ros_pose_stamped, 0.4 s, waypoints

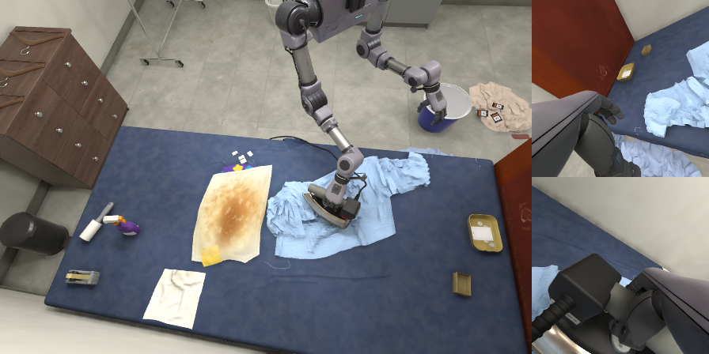R 550 -324 151, -1 0 -100, 53 -85 0, 4, tips 16 31 122, 21 55 124, 5 46 120, -11 49 121, -31 61 109. L 447 272 230, 0 0 -100, -100 -6 0, 75, tips 15 -2 124, 25 -92 125, 5 -92 125, -15 -91 122, -37 -91 108. Base. Camera 827 -742 1418, -40 16 -90, 51 85 -8
right_pose: {position: {x: 0.5499, y: -0.3243, z: 0.1509}, orientation: {x: 0.962, y: 0.274, z: -0.004, w: 0.000}}
right_gripper: {position: 0.0043}
right_thumb: {thumb_x: 0.0162, thumb_y: 0.0311, thumb_z: 0.1218}
right_index: {index_x: 0.0211, index_y: 0.0549, index_z: 0.1242}
right_middle: {middle_x: 0.0050, middle_y: 0.0458, middle_z: 0.1205}
right_ring: {ring_x: -0.0110, ring_y: 0.0493, ring_z: 0.1209}
right_little: {little_x: -0.0309, little_y: 0.0607, little_z: 0.1095}
left_pose: {position: {x: 0.4471, y: 0.2720, z: 0.2302}, orientation: {x: 0.730, y: -0.684, z: -0.001, w: 0.001}}
left_gripper: {position: 0.0752}
left_thumb: {thumb_x: 0.0153, thumb_y: -0.0017, thumb_z: 0.1243}
left_index: {index_x: 0.0246, index_y: -0.0919, index_z: 0.1255}
left_middle: {middle_x: 0.0050, middle_y: -0.0920, middle_z: 0.1254}
left_ring: {ring_x: -0.0148, ring_y: -0.0914, ring_z: 0.1216}
left_little: {little_x: -0.0373, little_y: -0.0910, little_z: 0.1084}
base: {forward: 0.0000, left: 0.0000, turn_left: 0.000}

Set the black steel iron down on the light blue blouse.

right_pose: {position: {x: 0.5582, y: -0.3248, z: 0.1243}, orientation: {x: 0.963, y: 0.268, z: -0.002, w: 0.003}}
right_gripper: {position: 0.0000}
right_thumb: {thumb_x: 0.0191, thumb_y: 0.0610, thumb_z: 0.1092}
right_index: {index_x: 0.0192, index_y: 0.0346, index_z: 0.1159}
right_middle: {middle_x: 0.0050, middle_y: 0.0452, middle_z: 0.1202}
right_ring: {ring_x: -0.0110, ring_y: 0.0452, ring_z: 0.1191}
right_little: {little_x: -0.0304, little_y: 0.0573, little_z: 0.1088}
left_pose: {position: {x: 0.4496, y: 0.2704, z: 0.2308}, orientation: {x: 0.730, y: -0.684, z: 0.001, w: 0.002}}
left_gripper: {position: 0.0755}
left_thumb: {thumb_x: 0.0154, thumb_y: -0.0015, thumb_z: 0.1243}
left_index: {index_x: 0.0251, index_y: -0.0917, index_z: 0.1255}
left_middle: {middle_x: 0.0050, middle_y: -0.0928, middle_z: 0.1256}
left_ring: {ring_x: -0.0151, ring_y: -0.0915, ring_z: 0.1216}
left_little: {little_x: -0.0377, little_y: -0.0914, little_z: 0.1082}
